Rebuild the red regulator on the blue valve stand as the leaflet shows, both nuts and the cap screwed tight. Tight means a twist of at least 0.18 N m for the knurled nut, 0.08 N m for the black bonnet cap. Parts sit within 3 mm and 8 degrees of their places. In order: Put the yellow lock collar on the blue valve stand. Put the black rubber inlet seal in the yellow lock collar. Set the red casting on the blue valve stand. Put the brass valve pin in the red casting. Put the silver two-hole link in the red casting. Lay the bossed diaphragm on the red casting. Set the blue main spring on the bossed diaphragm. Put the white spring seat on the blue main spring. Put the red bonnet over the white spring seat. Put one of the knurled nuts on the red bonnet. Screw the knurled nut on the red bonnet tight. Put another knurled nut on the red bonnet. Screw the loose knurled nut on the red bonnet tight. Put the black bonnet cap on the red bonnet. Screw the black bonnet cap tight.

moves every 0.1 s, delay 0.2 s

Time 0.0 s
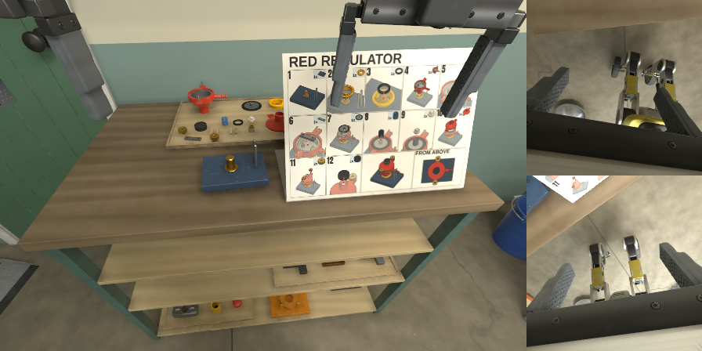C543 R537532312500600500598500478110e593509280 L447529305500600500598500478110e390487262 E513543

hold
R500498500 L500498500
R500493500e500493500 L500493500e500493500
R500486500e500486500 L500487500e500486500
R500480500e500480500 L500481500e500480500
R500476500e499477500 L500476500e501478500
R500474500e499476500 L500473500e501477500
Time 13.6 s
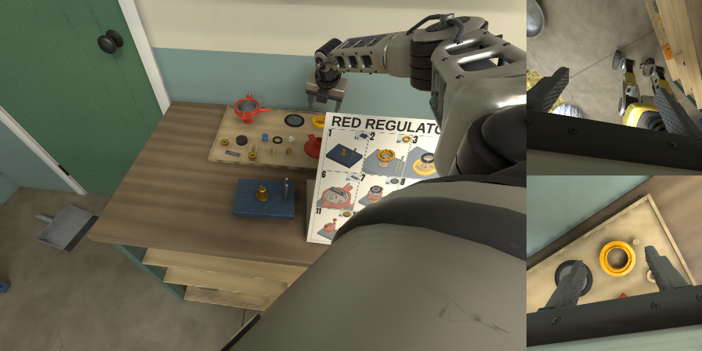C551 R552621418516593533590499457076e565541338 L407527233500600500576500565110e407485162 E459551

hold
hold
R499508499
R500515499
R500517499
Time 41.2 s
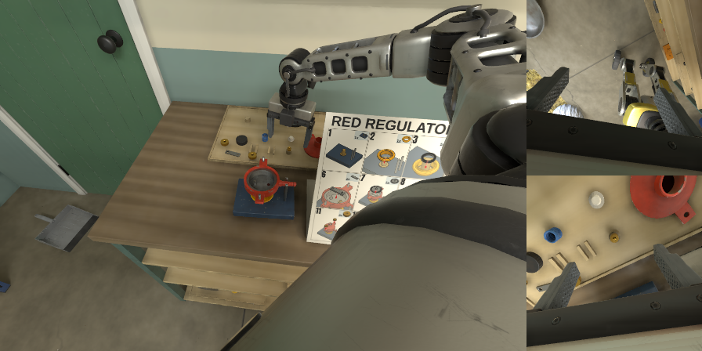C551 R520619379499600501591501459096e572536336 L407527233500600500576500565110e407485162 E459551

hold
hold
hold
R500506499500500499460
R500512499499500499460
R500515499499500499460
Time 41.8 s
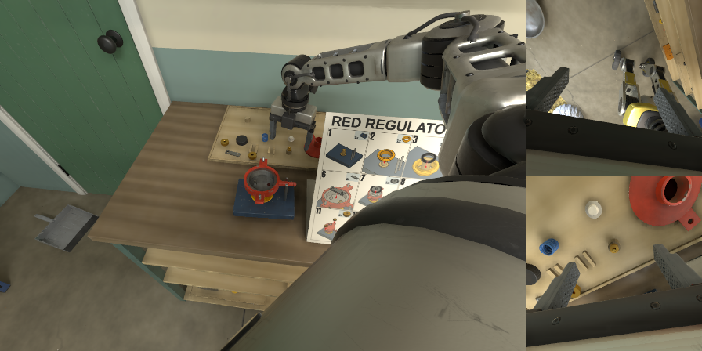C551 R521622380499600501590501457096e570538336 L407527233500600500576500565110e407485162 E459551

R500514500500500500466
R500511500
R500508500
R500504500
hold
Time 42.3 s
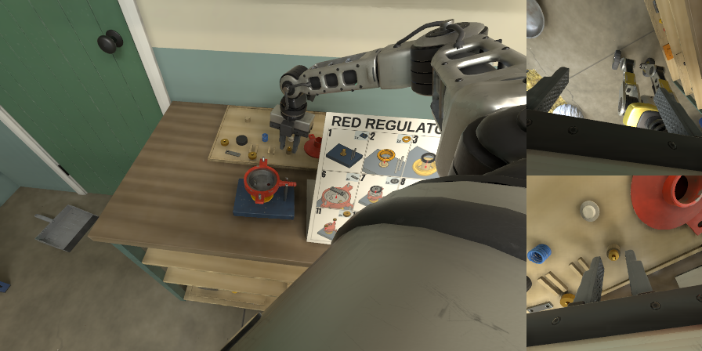C551 R520629380500600500590500457029e568541337 L407527233500600500576500565110e407485162 E459551

R500500500
hold
R500500500500500500471
hold
hold
hold
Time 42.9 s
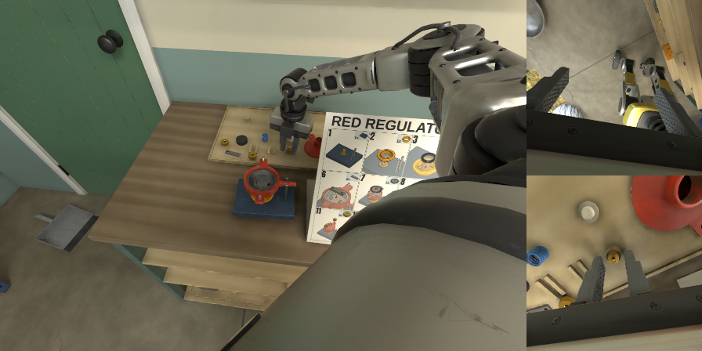C551 R520630380500600500590500457012e567541337 L407527233500600500576500565110e407485162 E459551

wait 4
R500498500
R500486500
R500471499
R498460493500502500500
R495457487500505500500
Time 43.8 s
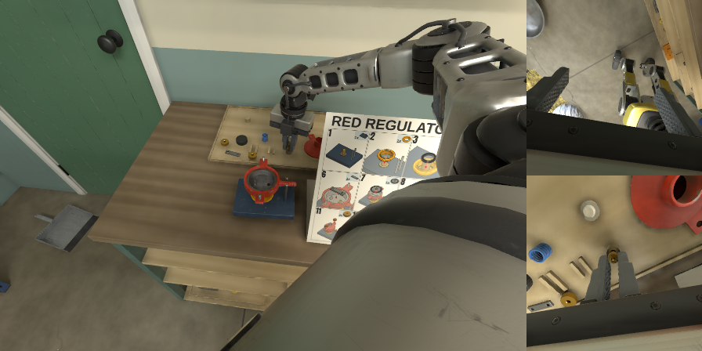C551 R520624380500600500590500457011e570539336 L407527233500600500576500565110e407485162 E459551

R492464483500511500500
R492474481499516500500
R490480477499519500500
R490483474499520500500
R489486473500520500500
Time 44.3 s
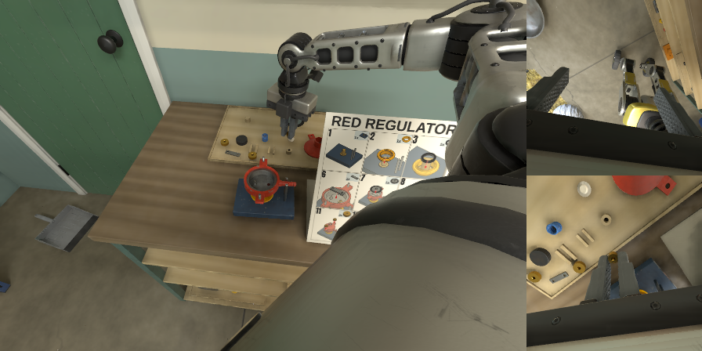C551 R517608372500600500581500441011e575534334 L407527233500600500576500565110e407485162 E459551

R488489473500519500500
R488492472500519500500e501495500
R488495472499520500500
R489499472499520500500
R489502472499520500500
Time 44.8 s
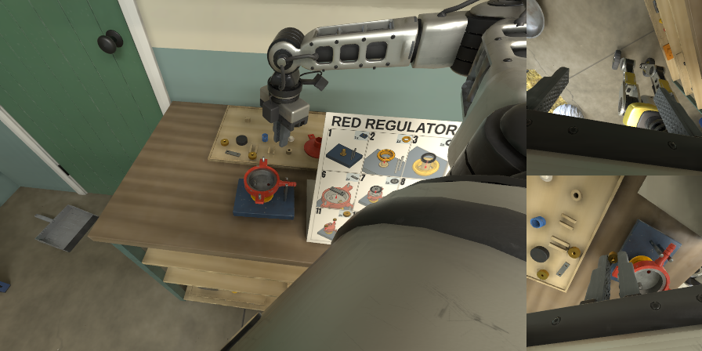C551 R511601357500600501555500416011e578532333 L407527233500600500576500565110e407485162 E459551

R489504473500520500500
R489506474500519500500
R490511476500518500500
R491516480500516500500
R494520486499510500500
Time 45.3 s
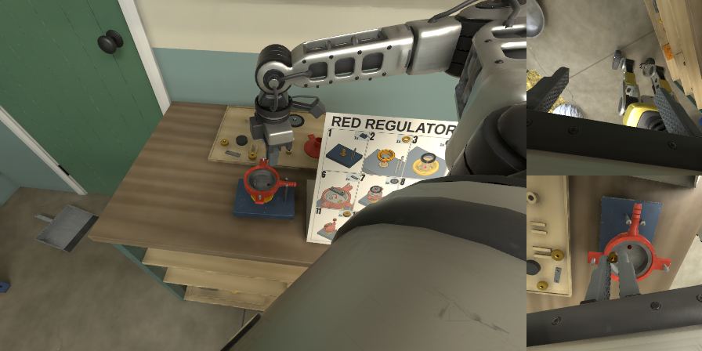C551 R505603343500600500522500402011e575533334 L407527233500600500576500565110e407485162 E459551

R497521492
R499515497
hold
hold
hold
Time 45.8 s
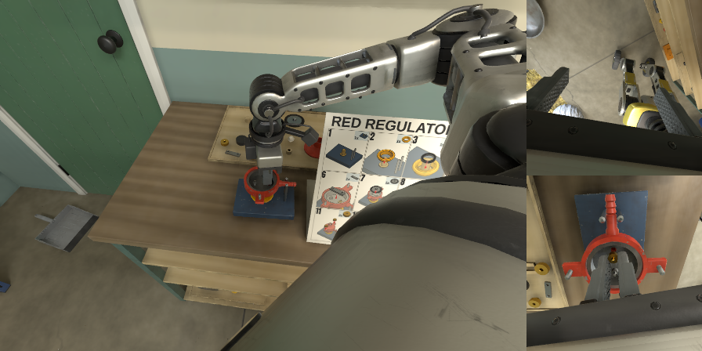C551 R503612338500600499510499400011e572536336 L407527233500600500576500565110e407485162 E459551

R500501500501500501500
R500503500
R500505500
R500506500
R500506500
R500506500
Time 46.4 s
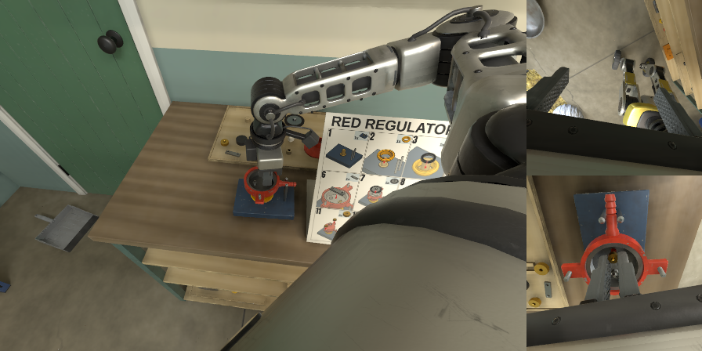C551 R503614338499600500510500400011e572537336 L407527233500600500576500565110e407485162 E459551

R500506500
R500506500
R500505500
hold
hold
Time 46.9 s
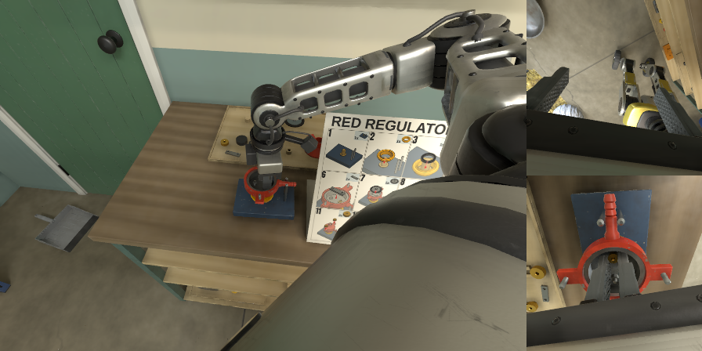C551 R503617338499600500510500401011e571538336 L407527233500600500576500565110e407485162 E459551

R500500500500500500515
R500500500500500500505
hold
hold
hold
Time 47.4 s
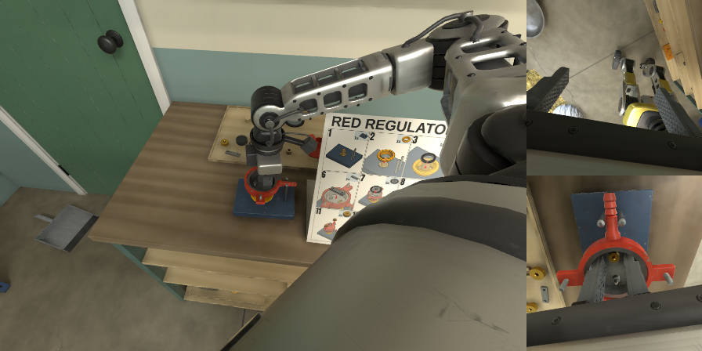C551 R503617338499600500510500400016e571538336 L407527233500600500576500565110e407485162 E459551

hold
R500498500
R500488500
R500474501
R495463508500502500500e501487501
R489459516500505500500e494485504
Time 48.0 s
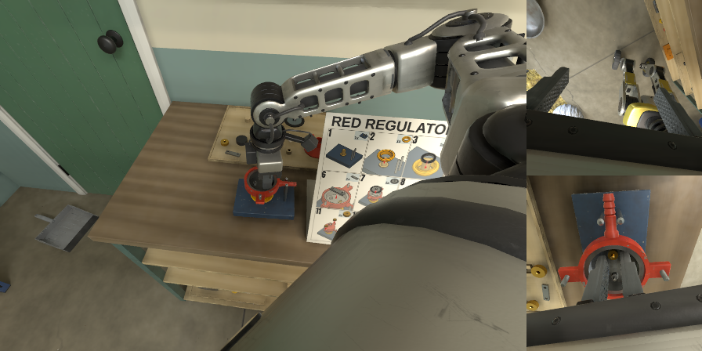C551 R503612338499600500510500400016e572537335 L407527233500600500576500565110e407485162 E459551

R481468529500508500500
R475482539500511500500
R472496544500513499500
R472505545500514499500
R472515544500513500500
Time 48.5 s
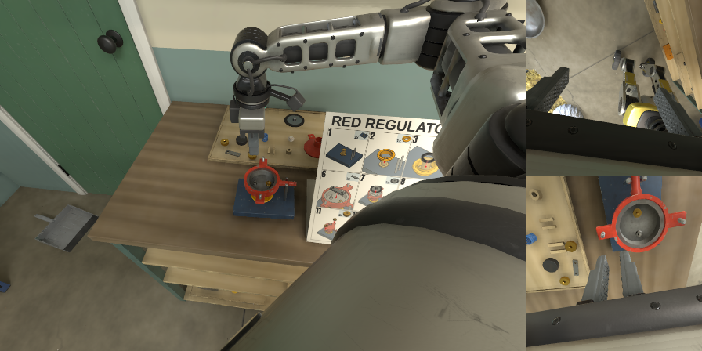C551 R494598352499600500496500400016e566532338 L407526233500600500576500565110e407484162 E459551

R474523542501512500500
R476530538501512500500
R478536534501512500500
R483540526501508500500
R489542518501504501500
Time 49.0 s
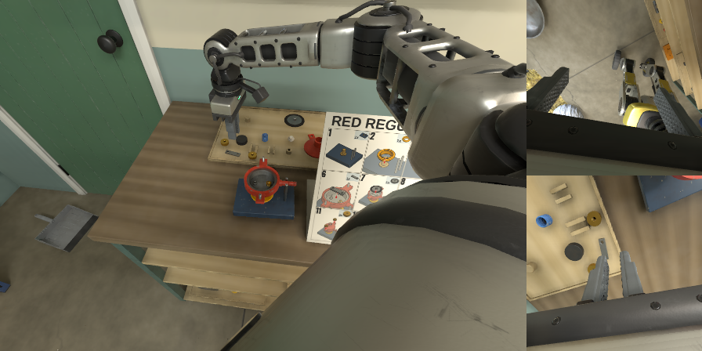C551 R480609373500600499473499404016e545537342 L407526233500600500576500565110e407484162 E459551

R495537511
R498529505
R499516502501500500500
R500506500
R500501500501500500500
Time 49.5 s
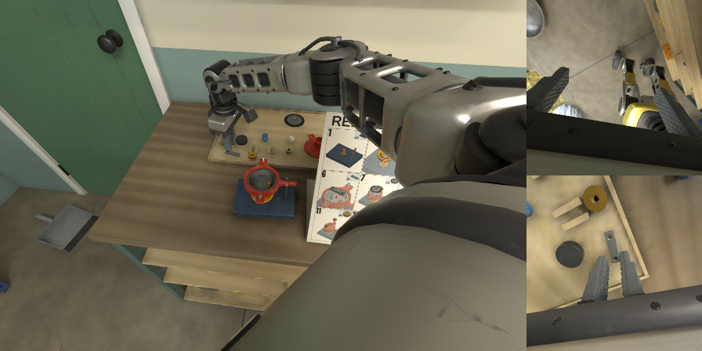C551 R476627380500600499467499406016e530547339 L407526233500600500576500565110e407484162 E459551

hold
R501501500500500500503
R501507500
R501514501500501500500
R501516500
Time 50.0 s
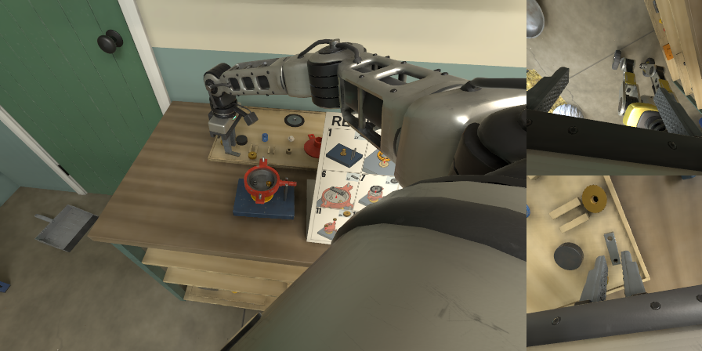C551 R476627380500600500467500406019e530548339 L407526233500600500576500565110e407484162 E459551

R501512500
R500507500
hold
hold
hold
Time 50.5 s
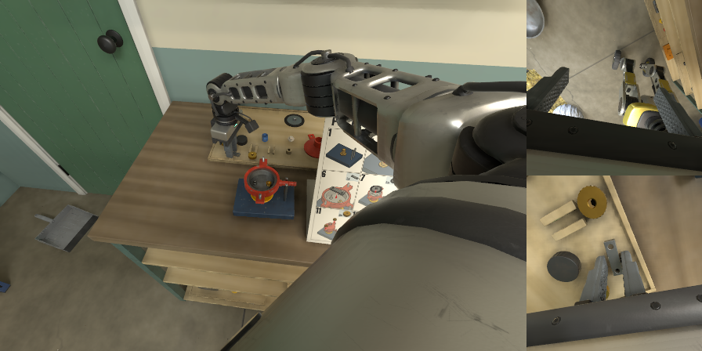C551 R476633381500600500466500406019e528551338 L407526233500600500576500565110e407484162 E459551

R500501500500500500481
hold
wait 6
R500495500
R500484500
R501470498
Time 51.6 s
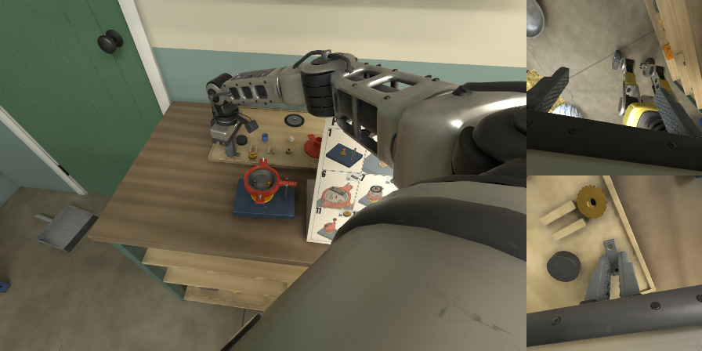C551 R476633380500600500466500406012e528551338 L407526233500600500576500565110e407484162 E459551

R504459493
R508455487500498500500e527473509
R512457479500495500500
R515463471499494500500
R519469465499493499500
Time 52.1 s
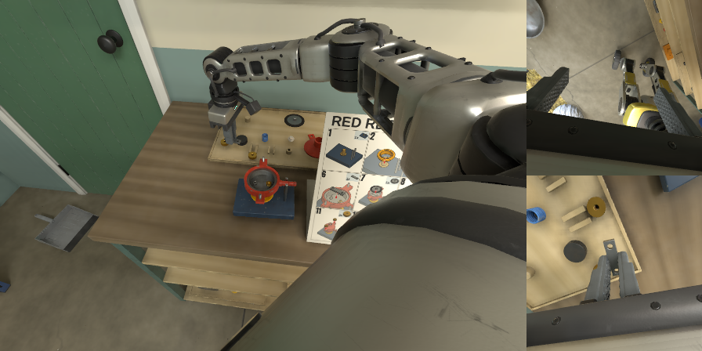C551 R478615376500600501468501405012e537542341 L407527233500600500576500565110e407485162 E459551

R521475461499492499500
R522483458499492500500
R523491457499492500500
R524499456499491500500
R523507458499491499500
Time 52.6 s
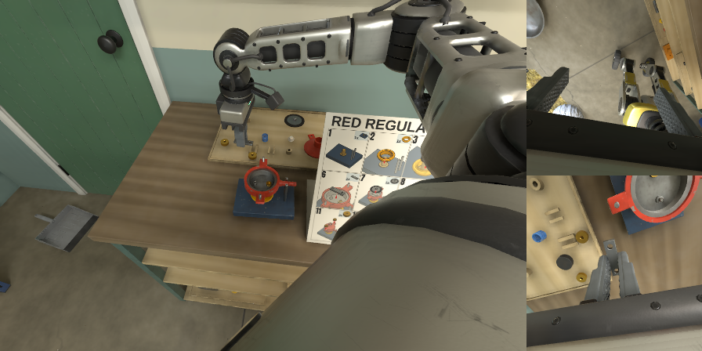C551 R489601357500600501481501402012e557534341 L407527233500600500576500565110e407485162 E459551

R519516464499493499500
R514522474499495500500
R508523486
R503518494500499500500
hold
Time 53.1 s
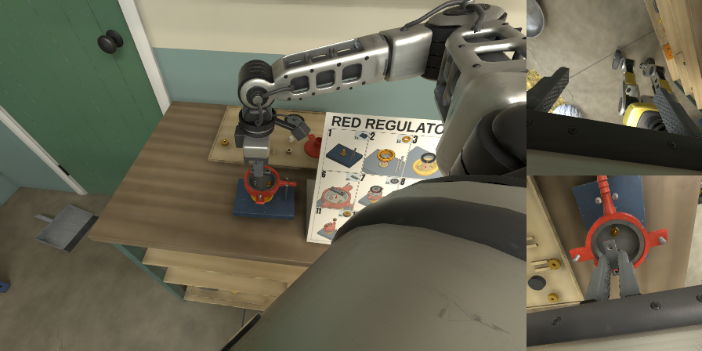C551 R499608339500600500494500400012e568535337 L407527233500600500576500565110e407485162 E459551

R500502500
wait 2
R500501500
R500503500
R500506499
R500506499e499498501
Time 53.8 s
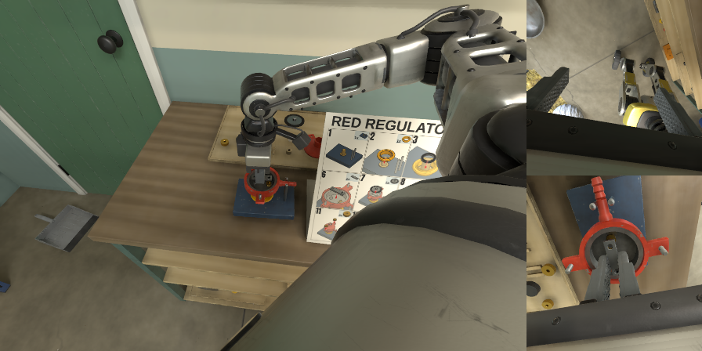C551 R499612338500600501494501400012e568537337 L407527233500600500576500565110e407485162 E459551

R500506500
R500505500
R500506500499499500500
R500505500
R500502500500500500500
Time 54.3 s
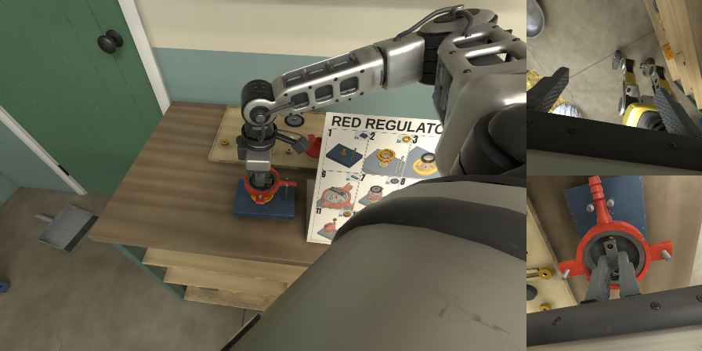C551 R499615338500600500494500400012e568537337 L407527233500600500576500565110e407485162 E459551

R500501500
hold
hold
R500501500500500500514
R500501500500500500511
hold
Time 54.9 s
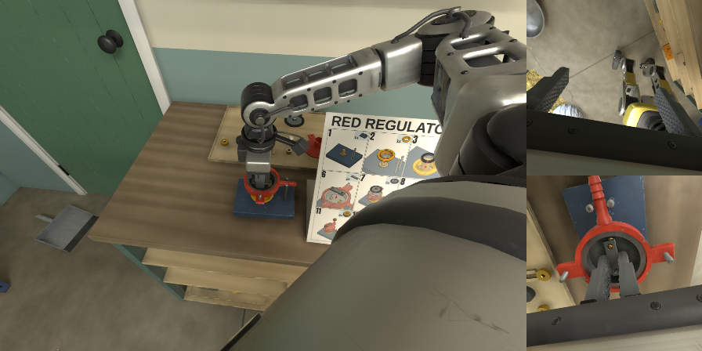C551 R499616338500600500495500400012e567537338 L407527233500600500576500565110e407485162 E459551

hold
hold
hold
R500493500
R500479501
R502468505500498500500
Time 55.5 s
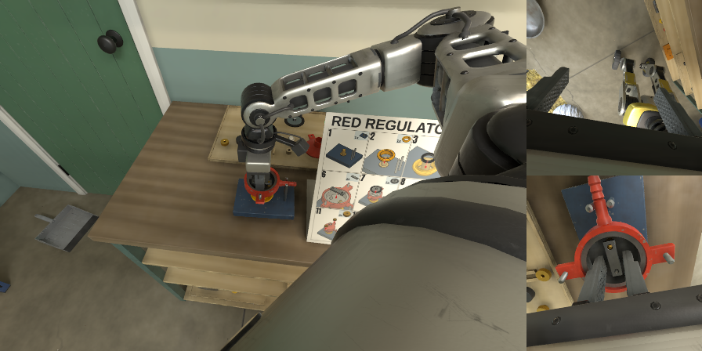C551 R499616338500600500495500400023e567538337 L407527233500600500576500565110e407485162 E459551

R506466513500494498500
R510473523500489496500
R512483531500485494500
R514492535501483493500
R514495538501482493500
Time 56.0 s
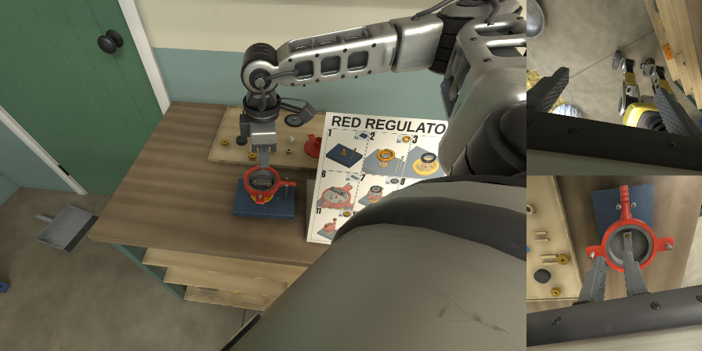C551 R502601345504600501507500400023e570533337 L407527233500600500576500565110e407485162 E459551

R515496539502482493500
R515497539503481493500
R515498539503481493500
R515500540503482493500e493496503
R515502540504482493500
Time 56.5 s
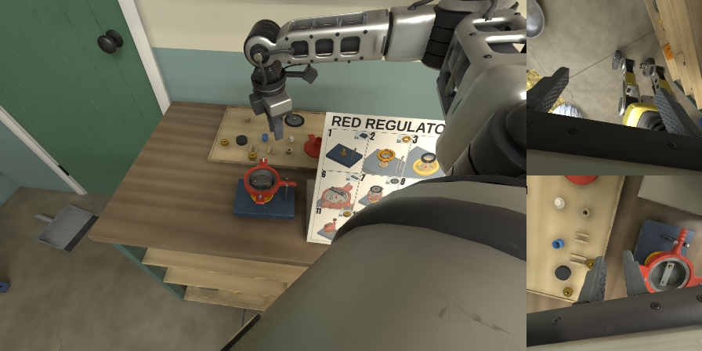C551 R510599365516599507539500408023e569532338 L407527233500600500576500565110e407485162 E459551

R514504540505481494500
R514505540505481495500
R514507540505482495500
R513509540505482495500
R513511540506482495500
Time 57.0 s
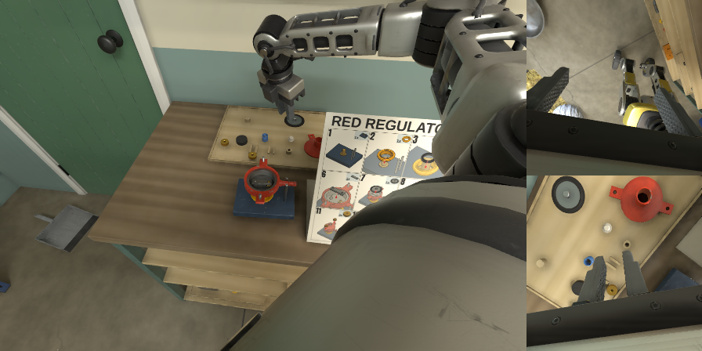C551 R518600387522595520568500426023e566531339 L407526233500600500576500565110e407485162 E459551

R513513540506481496500
R513514540506481496500
R512515539507482497500
R510517536507482498500
R509521531506483498500
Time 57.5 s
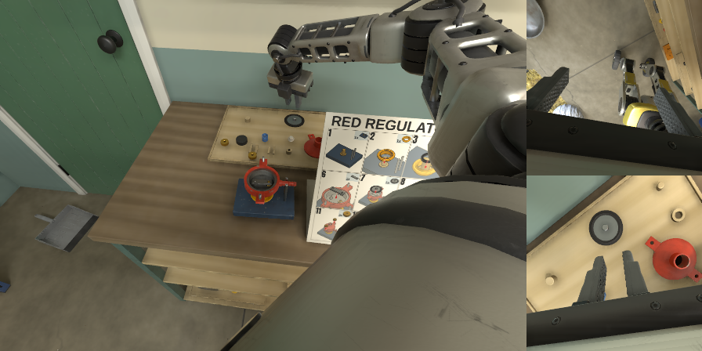C551 R525608410519590539590500456023e562535340 L407526233500600500576500565110e407485162 E459551

R507528525505488499500
R505532518504493500500
R502531509502497500500
R500523503
hold
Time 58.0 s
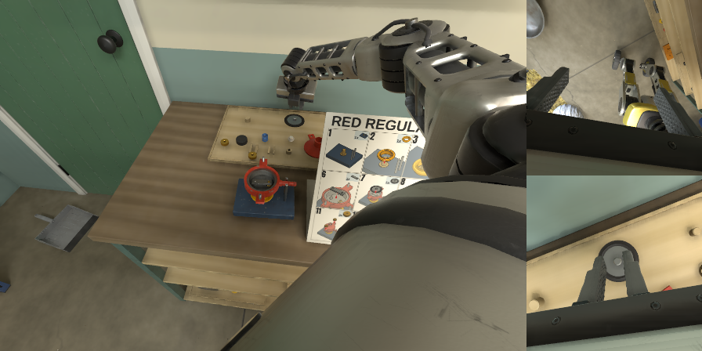C551 R529620422513587548596500473023e557541340 L407526233500600500576500565110e407485162 E459551

hold
R500500500
hold
hold
R500509500500500500506
R500516500
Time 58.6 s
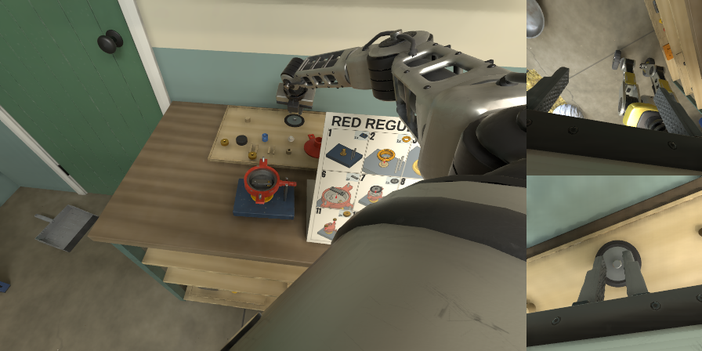C551 R529624423513587548596500473023e554545340 L407526233500600500576500565110e407485162 E459551

R500517500
R500513500
R500507500
hold
hold
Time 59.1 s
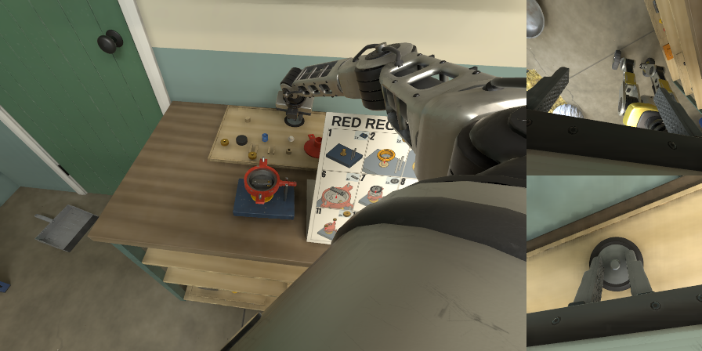C551 R529631423513587548596500473029e550549339 L407526233500600500576500565110e407485162 E459551

R500501500
hold
hold
R500501500499500500471
hold
R500501500500500500500
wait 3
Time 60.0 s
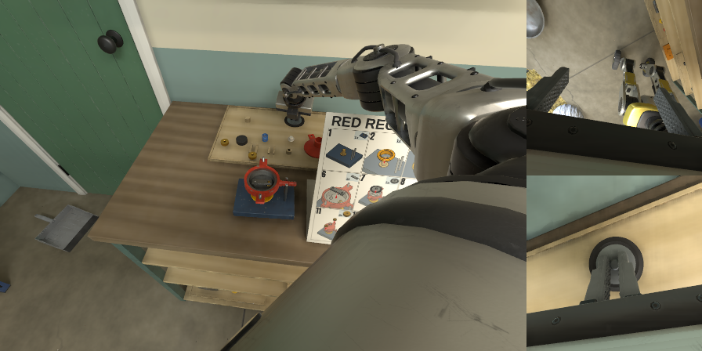C551 R529631423513587548596500473012e550549339 L407527233500600500576500565110e407485162 E459551

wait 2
R500494500
R500481500
R499466497
R497456490
R494455481e529469498
R490460470e528474496
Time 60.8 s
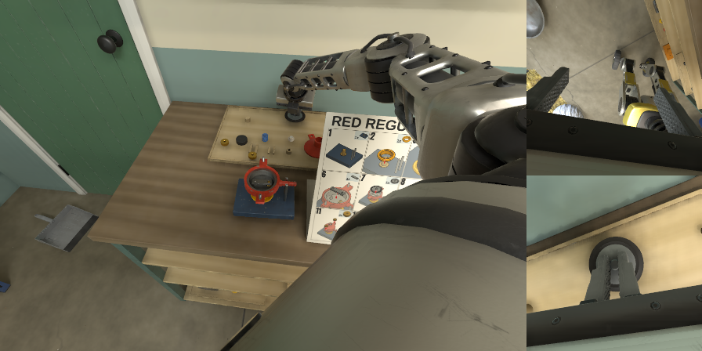C551 R529624422513587548596500474012e555544340 L407526233500600500576500565110e407484162 E459551

R487468461500499500500
R485475456
R484479454
R484481453
R484484452
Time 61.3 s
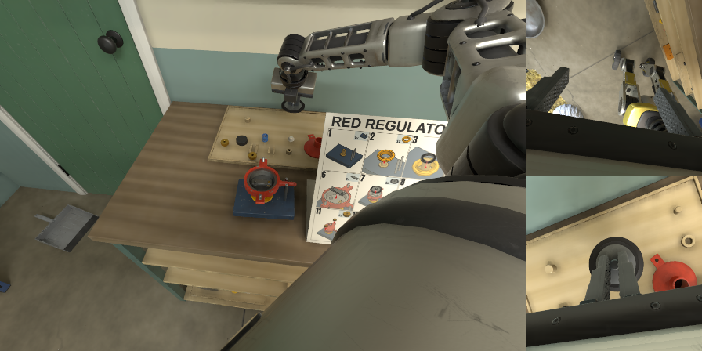C551 R523604405512586549597500475012e570533337 L407527233500600500576500565110e407485162 E459551

R483487451499499500500
R482490451
R483493450
R483497449
R482501449e486499507
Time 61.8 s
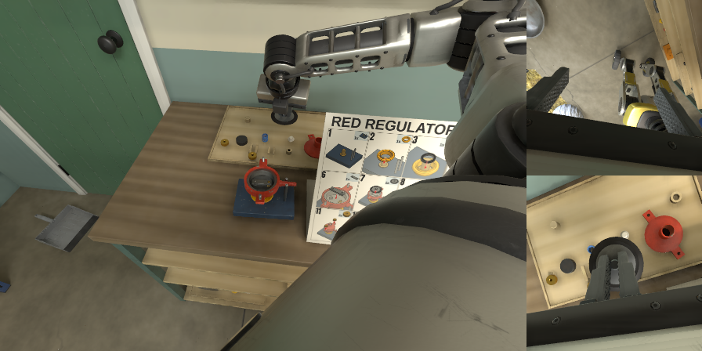C551 R515596380512586549597501476012e575531334 L407527233500600500576500565110e407485162 E459551

R482504449
R482505449499499499500
R484509452
R486515458
R489520469500500500500
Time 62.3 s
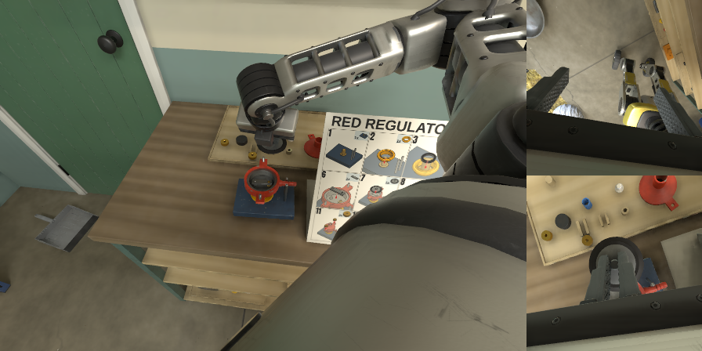C551 R504596350512587549597500477012e565532339 L407527233500600500576500565110e407484162 E459551

R494522483
R498518494
hold
hold
hold
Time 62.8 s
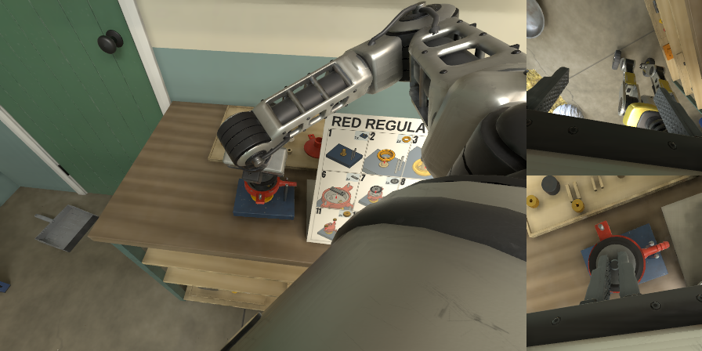C551 R501605339512587549597500476012e557537340 L407527233500600500576500565110e407485162 E459551

R500500500
hold
R500502500
R499505500
R499506500
R500506500499500501500
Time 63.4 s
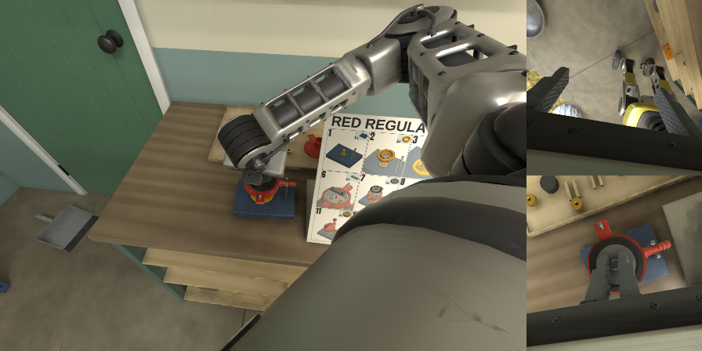C551 R501606339512587549597500477012e557537340 L407527233500600500576500565110e407485162 E459551

R500506500
R500506500
R500506500
R500505500
hold
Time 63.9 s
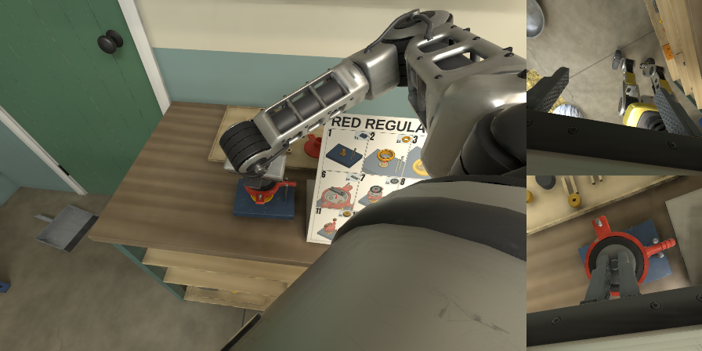C551 R500610339511587548597501477012e557539340 L407527233500600500576500565110e407485162 E459551

hold
R500501499500499500524
hold
hold
hold
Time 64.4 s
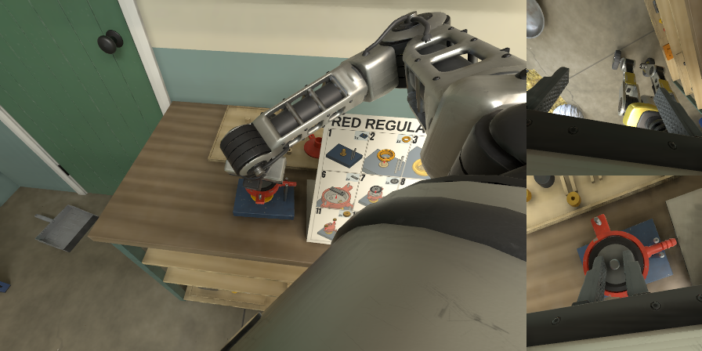C551 R500611339511587548597500477035e557539340 L407527233500600500576500565110e407485162 E459551

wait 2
R500496501
R500484501
R500475506499501500500
R500478521495503501500
R501487536491504502500
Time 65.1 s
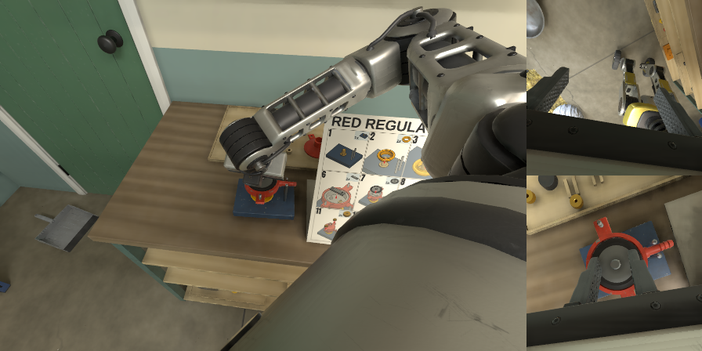C551 R500606339511587548597500477036e558538340 L407527233500600500576500565110e407485162 E459551

R502499545488505503500
R502508548488505504500
R502512549488505504500
R501512549488505504500e494500502
R501511549488505505500e488499504
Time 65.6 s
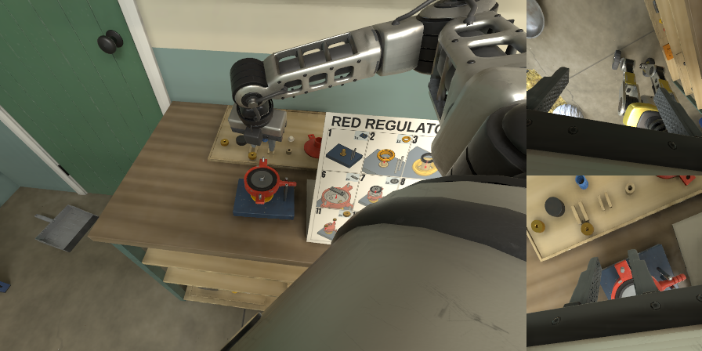C551 R501604360510595530595500469036e565533339 L407527233500600500576500565110e407485162 E459551

R501511548489505505500e482504505
R501512546489504505500
R501515543490504505500
R501522537492504504500
R501529528494503502500
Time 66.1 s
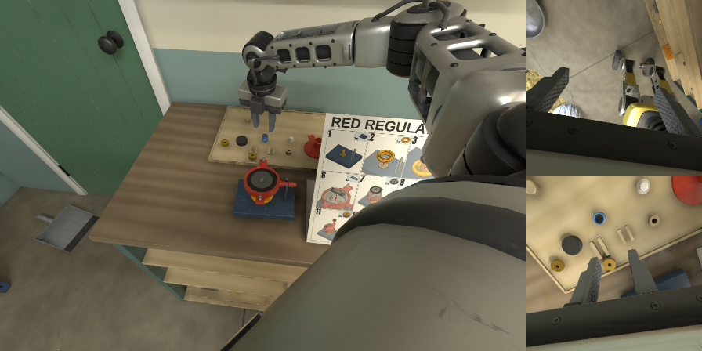C551 R502611386503600508592500461036e558535341 L407527233500600500576500565110e407485162 E459551

R500530516497501501500
R500525506
R501514501
R500505500
hold
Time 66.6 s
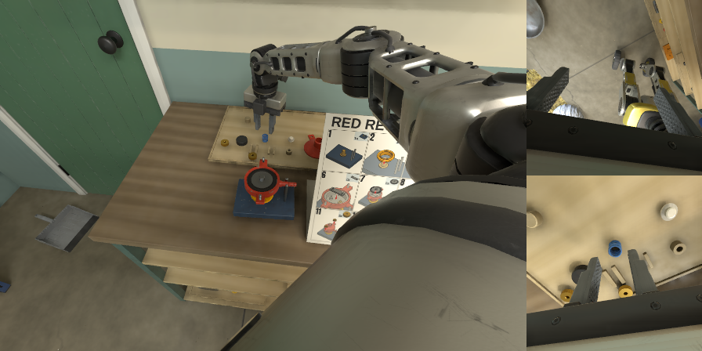C551 R502624396500600500591500458036e543544341 L407527233500600500576500565110e407485162 E459551

hold
R501507499
R502513500499501500500
R501515500
R500513500
